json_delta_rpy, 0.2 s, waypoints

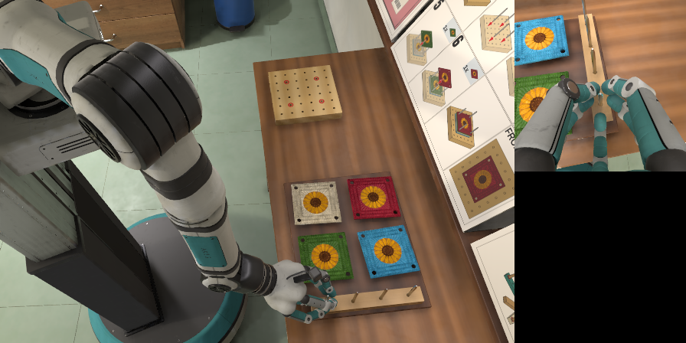R 406 -428 881, 69 -34 -64, -72 -30 -62, 30, tips 0 -14 147, 16 -5 147, 10 14 147, -23 31 147, -16 -5 147. Camera 242 -611 1755, 14 51 -85, 93 -37 -6

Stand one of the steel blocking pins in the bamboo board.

{"arm": {"position": {"x": 0.0, "y": -0.1, "z": 0.0}, "rotation": {"roll": -0.2, "pitch": 0.2, "yaw": 0.0}, "grip": 0.16, "thumb": {"thumb_x": 0.0, "thumb_y": 1.5, "thumb_z": 0.0}, "index": {"index_x": -3.1, "index_y": 0.7, "index_z": 0.0}, "middle": {"middle_x": -2.6, "middle_y": -3.8, "middle_z": 0.1}, "ring": {"ring_x": 0.2, "ring_y": 0.2, "ring_z": 0.2}, "little": {"little_x": 6.2, "little_y": 1.6, "little_z": 0.2}}}
